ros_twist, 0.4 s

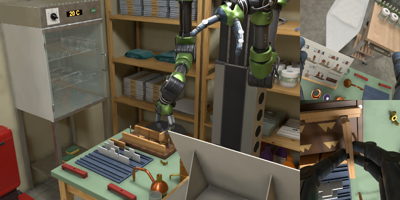R 319 -142 891, 5 13 -99, -10 99 13, 4, tips 0 -12 145, 12 10 146, -12 10 147. L 548 253 1410, 80 10 -59, 31 -91 28, 126, tips 0 75 145, 12 -74 147, -12 -74 147. Base. Camera 1467 817 1626, -69 -63 -36, -67 74 -2

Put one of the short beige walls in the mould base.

right_twist: {linear: {x: 0.000, y: -0.002, z: -0.030}, angular: {x: 0.01, y: -0.01, z: -0.02}}
right_gripper: {position: 0.000}
right_thumb: {thumb_x: 0.000, thumb_y: 0.000, thumb_z: 0.000}
right_index: {index_x: 0.000, index_y: 0.000, index_z: 0.000}
right_middle: {middle_x: 0.000, middle_y: 0.000, middle_z: 0.000}
left_twist: {linear: {x: 0.000, y: 0.000, z: 0.000}, angular: {x: 0.00, y: 0.00, z: 0.00}}
left_gripper: {position: 0.126}
left_thumb: {thumb_x: 0.000, thumb_y: 0.000, thumb_z: 0.000}
left_index: {index_x: 0.000, index_y: 0.000, index_z: 0.000}
left_middle: {middle_x: 0.000, middle_y: 0.000, middle_z: 0.000}
cmd_vel: {linear: {x: 0.000, y: 0.000}, angular: {z: 0.000}}
